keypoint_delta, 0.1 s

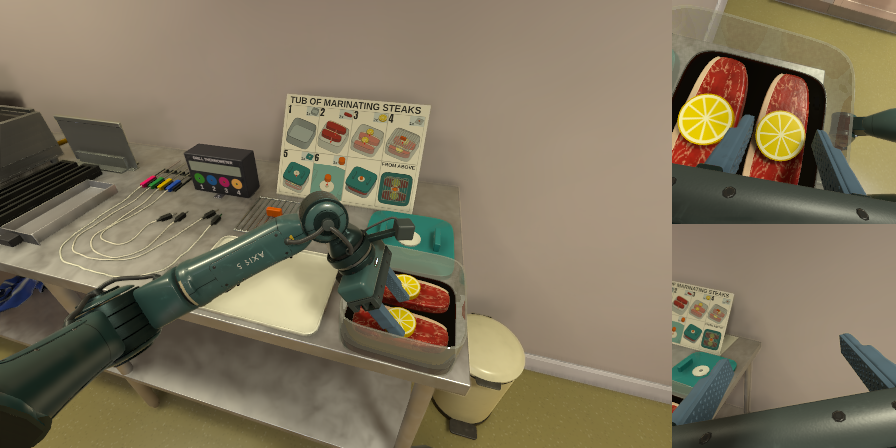R 410 140 229, 8 13 99, 93 -36 -3, 110. L 101 421 310, 57 80 -17, -28 0 -96, 61. Base. Head 14 38. Camera 1328, 0 61 79, 100 0 0

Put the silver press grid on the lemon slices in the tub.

R500500500 L486468508507499505500499507 B500500500 E500500
